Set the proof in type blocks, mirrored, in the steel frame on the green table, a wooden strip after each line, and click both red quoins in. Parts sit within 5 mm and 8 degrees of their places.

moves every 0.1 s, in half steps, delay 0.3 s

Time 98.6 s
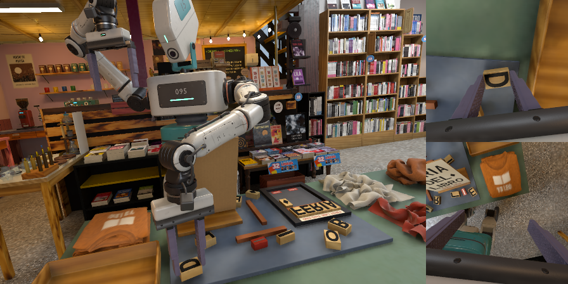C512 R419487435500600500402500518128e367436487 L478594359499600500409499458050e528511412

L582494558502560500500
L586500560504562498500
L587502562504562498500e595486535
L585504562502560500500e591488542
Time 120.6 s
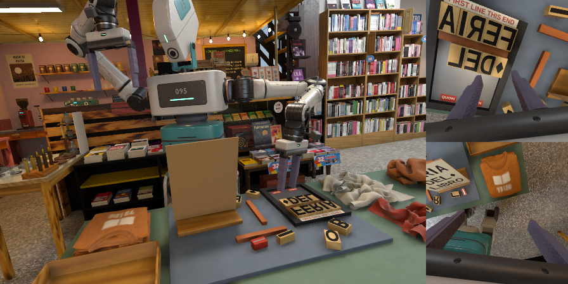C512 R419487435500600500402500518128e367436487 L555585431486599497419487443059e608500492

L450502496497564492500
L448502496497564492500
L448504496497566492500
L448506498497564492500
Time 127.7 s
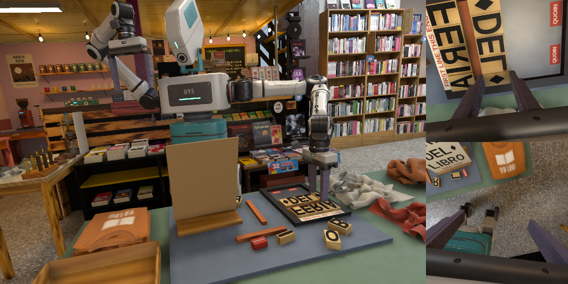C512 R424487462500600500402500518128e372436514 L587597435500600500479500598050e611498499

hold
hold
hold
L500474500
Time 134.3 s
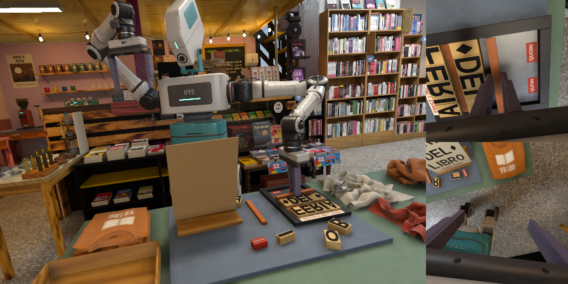C512 R424487462500600500402500518128e373437514 L569597444504600501478500598016e610499495

L500504500500500502504
L500502500500500502500
hold
L500500500
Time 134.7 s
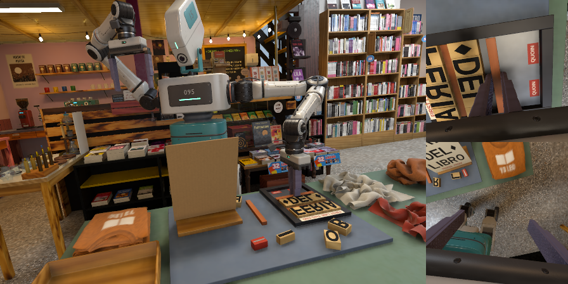C512 R424487462500600500402500518128e373437514 L569600444501600500478500598016e611499496

hold
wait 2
L500488500
L500480500
L500480500
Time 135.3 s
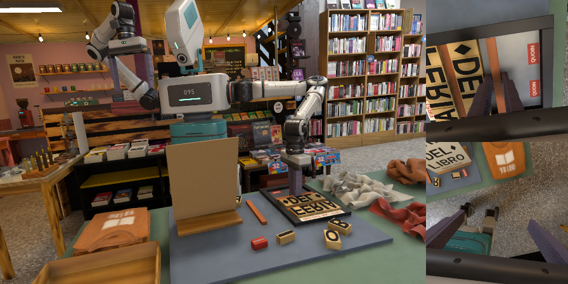C512 R424487462500600500402500518128e373437514 L569600444500600500478500598020e611499496

L498486506
L492494531
L490502553
L493516541
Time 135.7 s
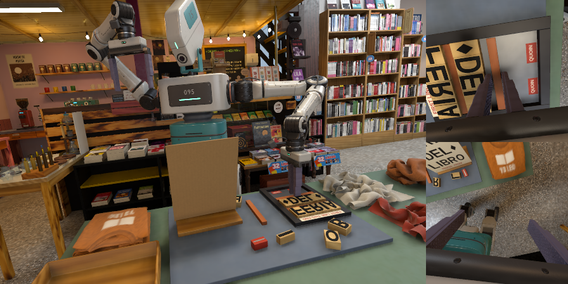C512 R424487462500600500402500518128e373437514 L569597444500600500478500598020e611499498

L497526512
L501520486
L506508474
L504500478
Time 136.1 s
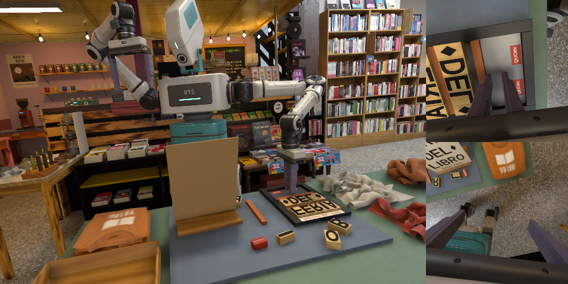C512 R424487462500600500402500518128e373437514 L567597452500600500478500598020e612498503

L503500490
L500500500
L498498506
hold
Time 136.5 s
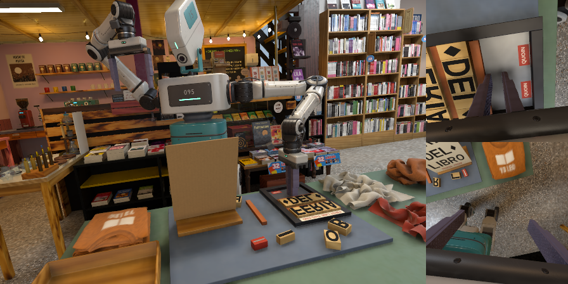C512 R424487462500600500402500518128e373437514 L568600448500600500478500598020e611499499

L500500502
hold
hold
L500464500
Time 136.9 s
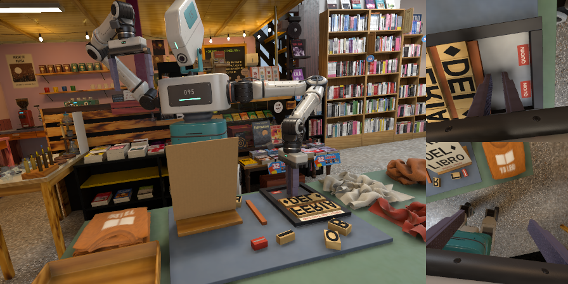C512 R424487462500600500402500518128e373437514 L568600448500600500478500598020e611499500

L496430500500498500500
L472434496500482500500
L443456492500466500539
L419476486502454500500
Re500498500 L405488485502448500500e471494404
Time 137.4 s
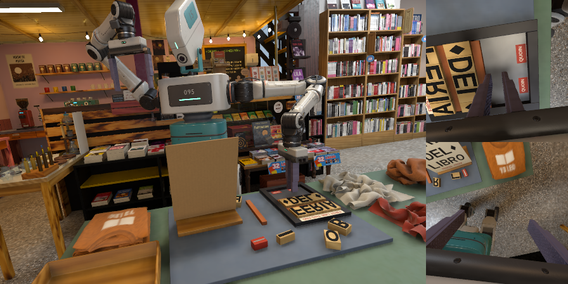C512 R424487462500600500402500518128e373437514 L567592448500600500478500597020e612498503

L399496485500448500500
L399498483498448500500
L397502487500448502500
L399500485500448502500
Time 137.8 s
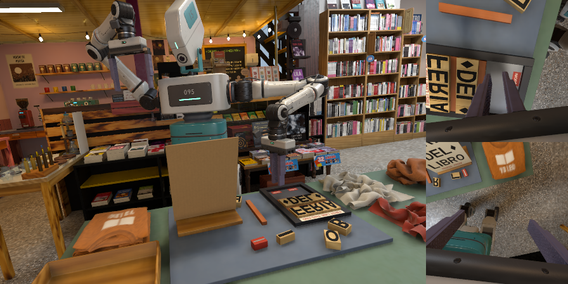C512 R424487462500600500402500518128e373437514 L551586446500600500448500585033e608498489

L399500483500448502500
L399502483500450502500
L399504485500450502500e413502426
L399504485500450502500e411506436
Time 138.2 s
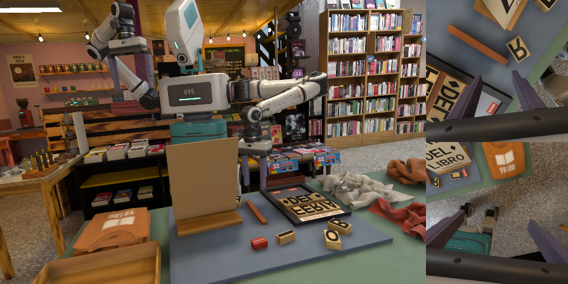C512 R424487462500600500402500518128e373436514 L528585442501600500419501558059e596497466

L399504483500452502500e412512446
L401506485500456502500
L415508488498462500500
L431508489498470500500
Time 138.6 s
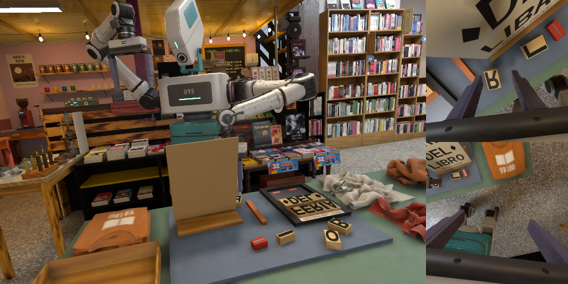C512 R424487462500600500402500518128e372436514 L505586438501600500403501523059e577498449

L455510493500482502500
L474510496500492502500
hold
hold
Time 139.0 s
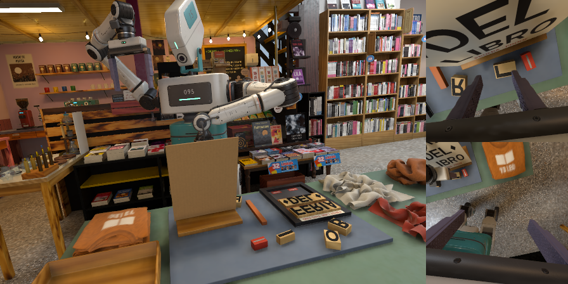C512 R424487462500600500402500518128e373436514 L486588435501600500400501494059e558502441

L500500500
hold
L500504500
L500526500
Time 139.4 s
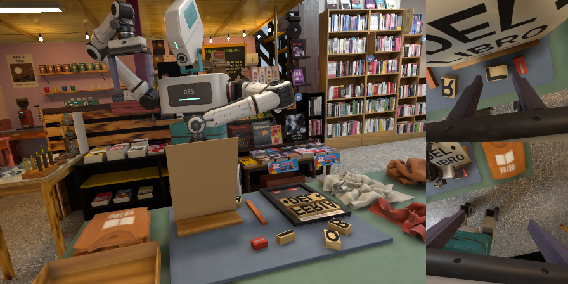C512 R424487462500600500402500518128e373436514 L483589435500600500400500490059e555503440

L502546500500498500500
L500544500
L500530500498500500487e496508500
L500514500
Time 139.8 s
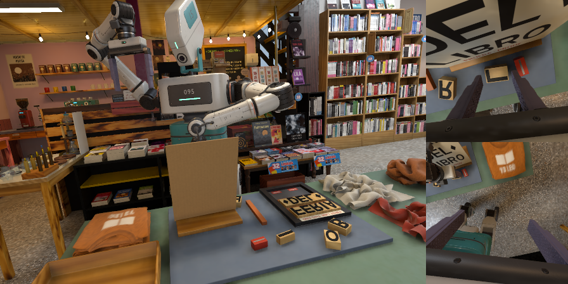C512 R424487462500600500402500518128e372436514 L483593435500600500400500491059e555504440

L500504500500502500500
hold
hold
L500502500500500500495
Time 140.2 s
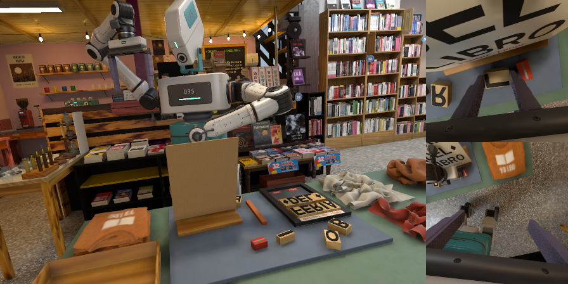C512 R424487462500600500402500518128e372436514 L483598435500600499400500490050e554507440

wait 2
L502470500
L506442502500496500500
L529446508500476500500
L557466516502456500500
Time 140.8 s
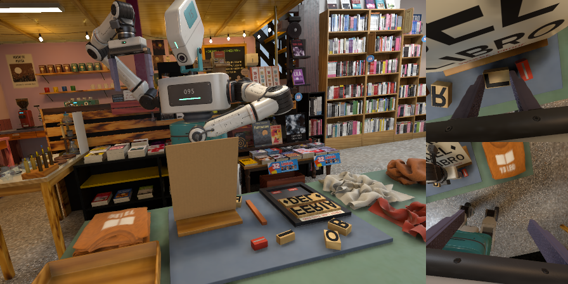C512 R424487462500600500402500518128e372436514 L483598435500600500400500491050e554507440

L580482520502444500500
L592492524502438500500e591486540
L596496525500436500500
L596498521500434498500
